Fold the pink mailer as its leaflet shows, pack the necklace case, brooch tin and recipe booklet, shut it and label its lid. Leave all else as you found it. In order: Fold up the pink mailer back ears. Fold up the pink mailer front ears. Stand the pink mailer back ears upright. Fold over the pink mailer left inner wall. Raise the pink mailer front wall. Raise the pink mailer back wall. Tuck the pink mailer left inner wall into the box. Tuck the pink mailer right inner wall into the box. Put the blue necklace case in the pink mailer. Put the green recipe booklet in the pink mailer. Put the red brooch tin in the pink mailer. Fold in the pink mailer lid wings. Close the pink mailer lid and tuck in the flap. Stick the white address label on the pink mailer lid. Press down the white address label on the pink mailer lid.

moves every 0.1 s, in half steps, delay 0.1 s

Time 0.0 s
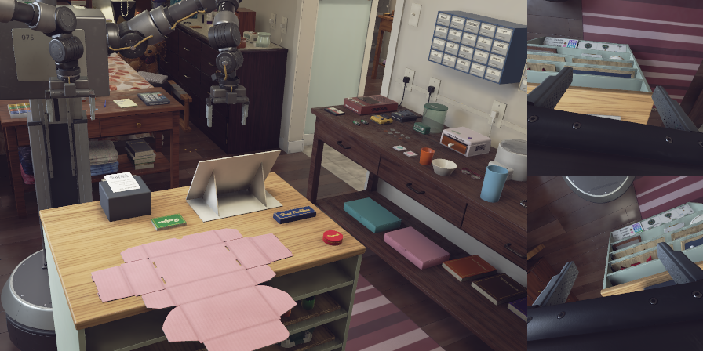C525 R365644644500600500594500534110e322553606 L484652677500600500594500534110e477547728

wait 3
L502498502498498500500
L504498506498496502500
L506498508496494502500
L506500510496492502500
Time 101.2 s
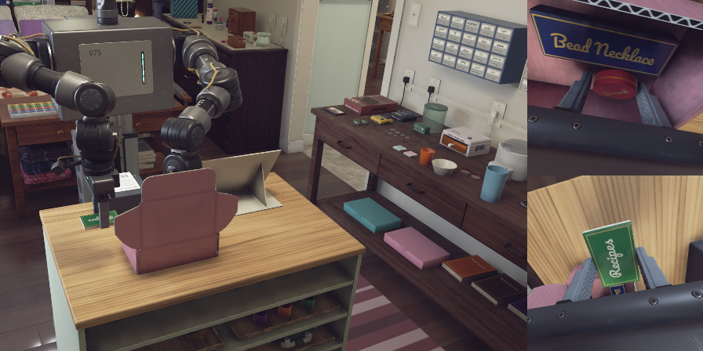C525 R416663529500600500454500589055e367573548 L469686534512596475591500542061e488603609

L504504506
hold
hold
hold
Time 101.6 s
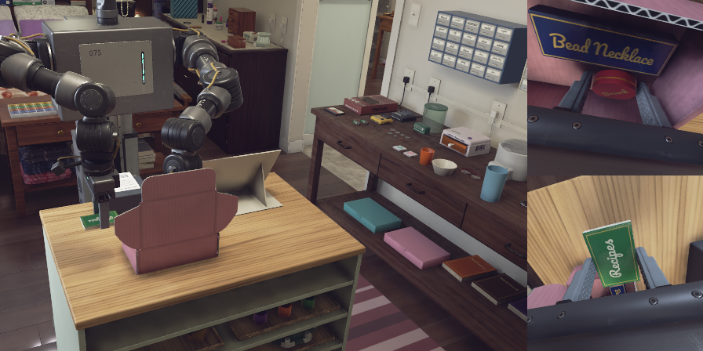C525 R416664529500600500454500589055e367573548 L469686534512596475591500542061e489602609

hold
L502502506
L502492508
L500476508
L498450512
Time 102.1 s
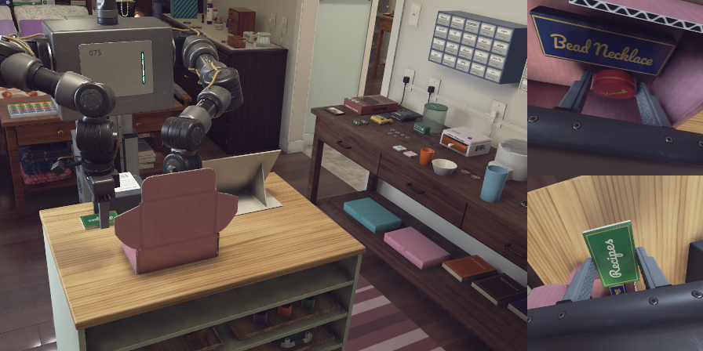C525 R416664529500600500454500589055e367573548 L469684535512596475591500542061e490601609

L499428516500504500467
L505414522502520496500
R506502502 L511414526504542492500
R514504505 L519434529505566486500
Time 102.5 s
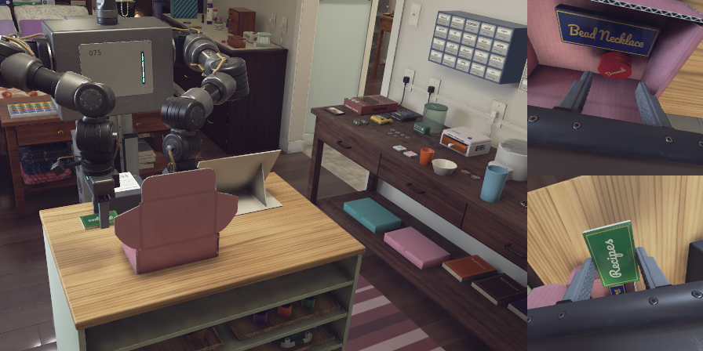C525 R416664529500600500454500589055e367573548 L468671537512596474593498537054e494593611

R528508511 L529462531509584480500
R555506516 L533482529509594478500
R581504523 L533486527509594480500e484454499
R607498530498502500500 L533488529509594480500e484456499
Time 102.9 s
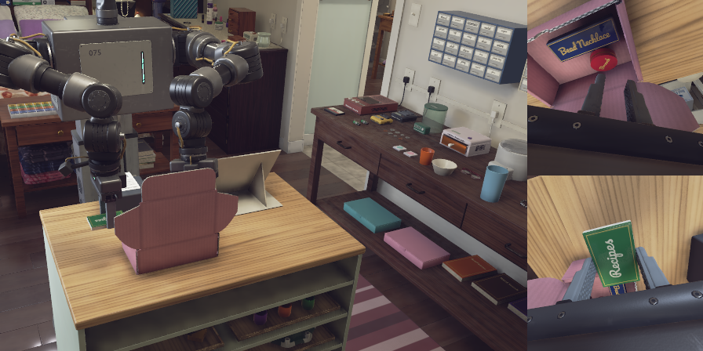C525 R424664531500600500454500589055e377575551 L473661543509596472595484474028e505582617

R623498536 L535486531509594478500e480458497
R627510531 L533486531509594478500e480462497
R617530524 L533486529509594480500e476460495
R576558511 L533486527509596480500e474456495
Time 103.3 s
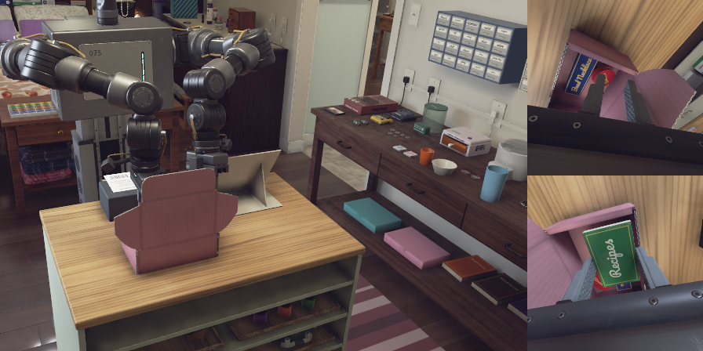C525 R448665538500600500455500589055e401580564 L480657549506596474555475420028e511574623

R532580501 L533488525509596478500
R506578494 L531488523509596478500
R500558494 L527488517507596478500
R502536496 L528488513507594480500
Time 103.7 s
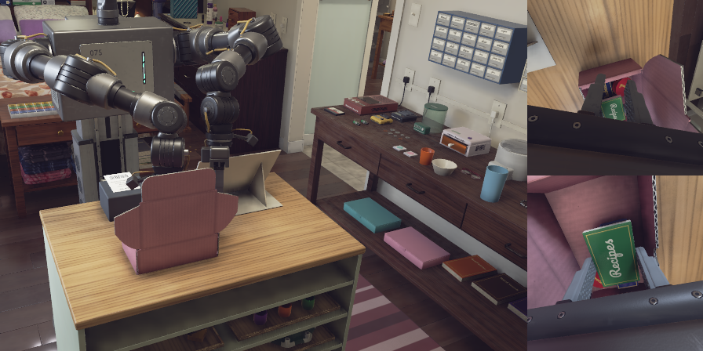C525 R454677540500600500455500589055e406589566 L485655553504597477497477403028e513569626

R504526498500500500510 L532490511507594480500
R506516498500500500508 L530492507505594480500e449464478
L528492501505596482500
L526492495505596482500e451482472
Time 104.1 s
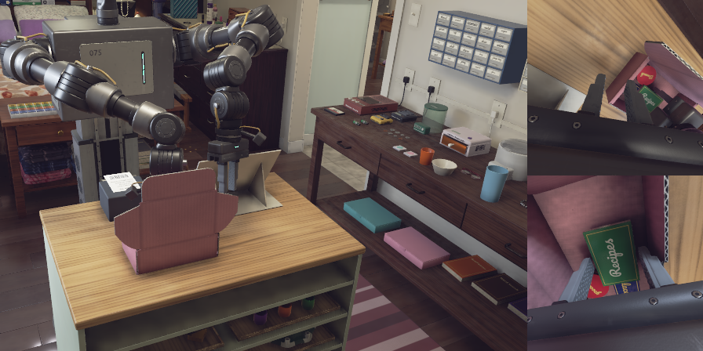C525 R454683540501600500455501589065e406593566 L491652555503598479434486427028e513563629

L526492491503596482500e455494470
R504494498 L526494487503596482500e455504466
R506480498 L525496483503596484500e449502462
R506454496 L523496479503596484500e444504458
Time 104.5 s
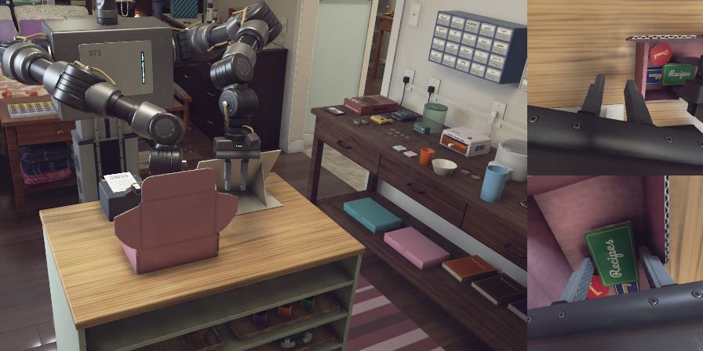C525 R454681539501600499455501589063e406591566 L496650552502598481400500493028e511562628

R502434496500496502465 L521496477503598484500e440510454
R486420491500476502500 L521496475503596484500e436518448
R471422483498452502500 L521496475503592484500e430518446
R453440472496430500500 L519498477503582486500e430516450
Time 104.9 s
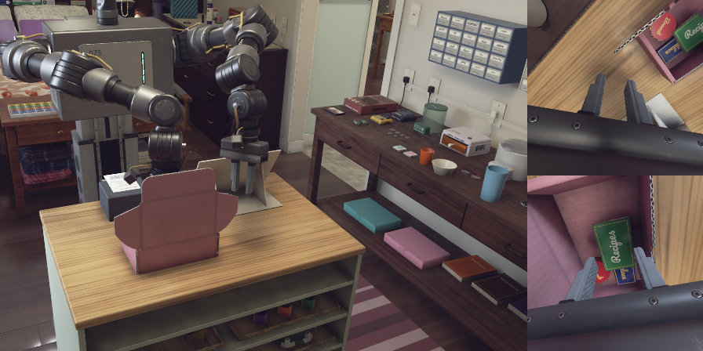C525 R453669539500600499449501586044e404583565 L500649548500599483415509551028e509564625

R441466468496416500500e390432444 L513500482504568490500e430518452
R437478464496410502500 L510500488502546492500e436516458
R437480466494406502500 L506502494500530496500
R439478468494406500500e382462452 L508502500500514498500
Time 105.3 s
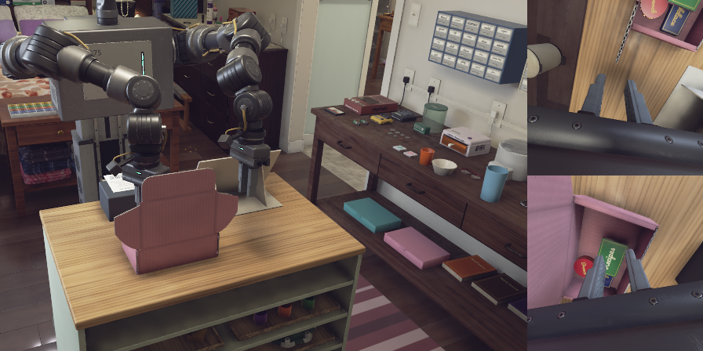C525 R439659532502600496408503538028e388567559 L502648543500599485451513586028e504569620

R439478468494408500500e380470454
R441478464494408500500e384480458
R445482464494406502500e391490462
R457482462494406502500e403496469
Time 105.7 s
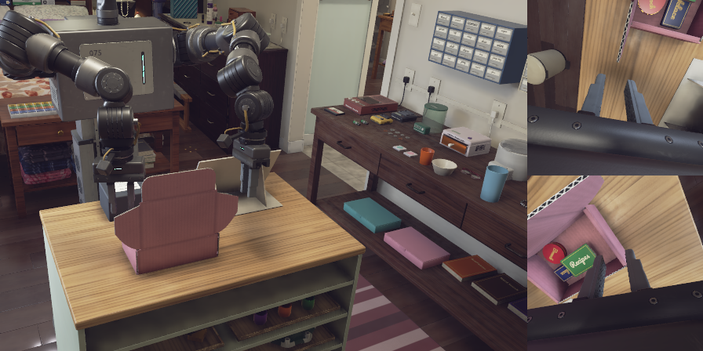C525 R428655526505600494402504481028e377562555 L503648543500599485455513588028e503568620

R469484463492408504500e417502475 L502504504
R481486461492408504500e431506478
R491488458490406504500e443506482
R498490456490406504500e453510484
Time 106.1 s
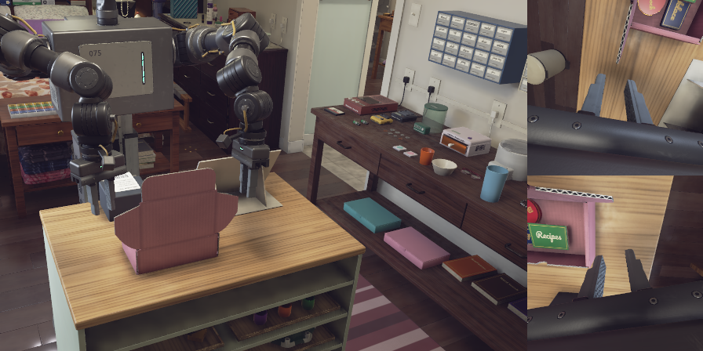C525 R420651517508599493441499419028e368562552 L503648543500599485455513588028e503568620

R504490456490408504500e463512485
R512492456488408504500e471518485
R518494457488412502500e477522485
R519496461490424502500e480520487
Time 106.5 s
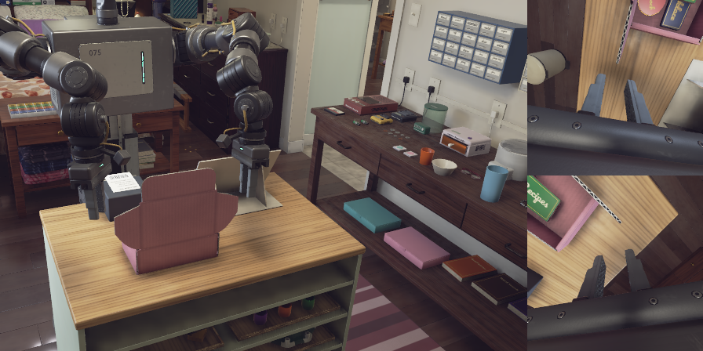C525 R421649508510599491503491400028e370564551 L503648543500599485455513588028e503568620

R515496469492438502500e480518487
R511498480494456502500e476516487
R510498488496472502500
R506500494496486500500
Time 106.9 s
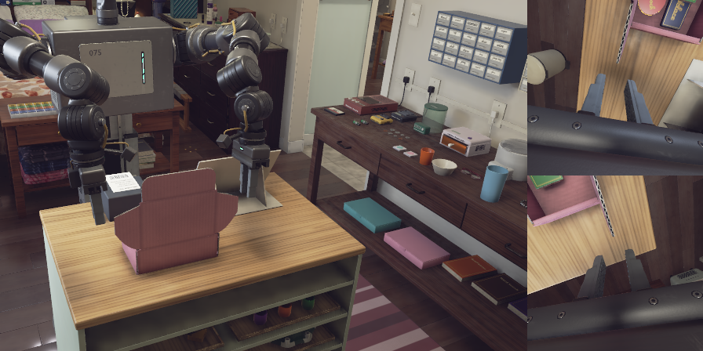C525 R423648503513599491542487410028e374566552 L503648543500599485455513588028e503568620

R504500498498496500500
hold
hold
hold
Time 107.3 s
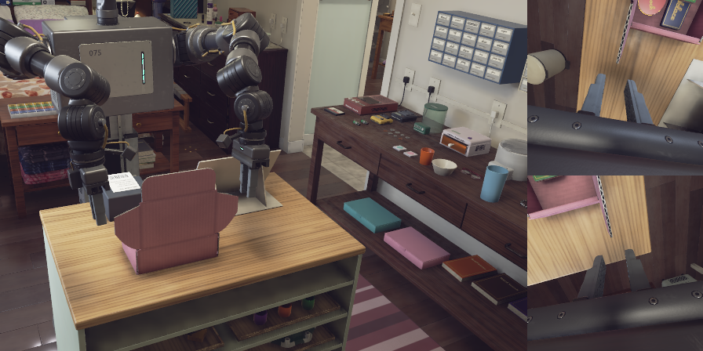C525 R423648502513599491545486412028e374566552 L503648543500599485455513588028e503568620

R512502506 L494504498
R524502511 L482504493
R541502519 L463504485
R551502524 L453506482
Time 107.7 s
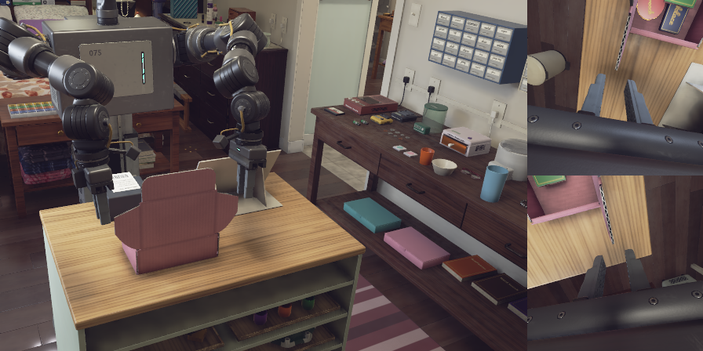C525 R427648504513599491545486412028e377566553 L499648541500599485455513588028e500569618

R551502522 L455506482
R541502519500500500472 L464506487500500500472
R522502513 L480504499
R508502510 L490504508
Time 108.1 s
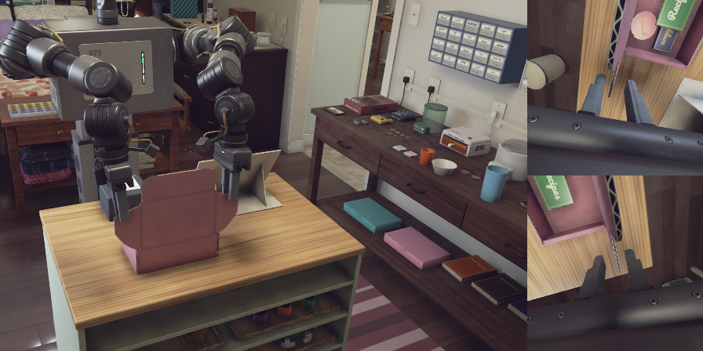C525 R435648508513599491545486412028e383567555 L491648537500599485455513588026e494570615

hold
R502500502
R502500500500502500500 L504504506500498500500
R502502500500506500500 L502504506500494500500
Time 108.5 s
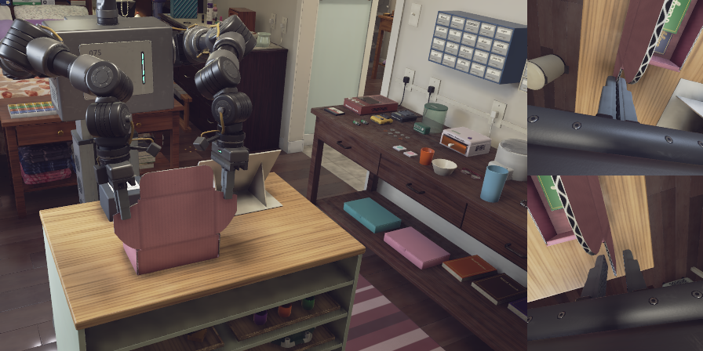C525 R435648509513599490544486412009e382567555 L490648538500599485455513588002e494570615

R500502504502518498500 L500504508498482500500
R498502508502532496500 L496502512496468504500
R499502514504548494500 L493504518496452506500
R501502518504562492500 L491504520496438508500
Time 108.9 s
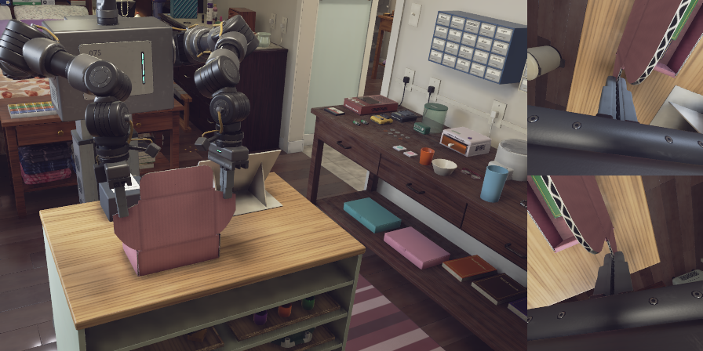C525 R434648510513599489529486405002e381567554 L489648539501599484441513579002e496569616

R503502522506574490500 L485504519494426510500
R505502526506584490500 L481504517494416512500
R507502528508590488500e445510476 L477504515494410512500e457504478
R513502528508594488500e455504482 L474504513494406512500e443500472
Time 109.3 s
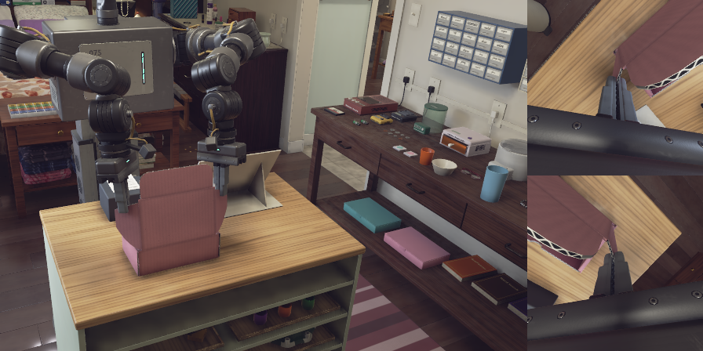C525 R434648515513598485475489404002e376569552 L486648542504598481407511536002e501571618

R517502525508594488500e466496489 L474504509494406512500e433494468
R521504521506592488500e472498491 L474504503494408512500e423494465
R521504517506584490500e476498491 L476504499494416512500e415494463
R520502513506574490540e476498491 L480504499494426510540e413490461
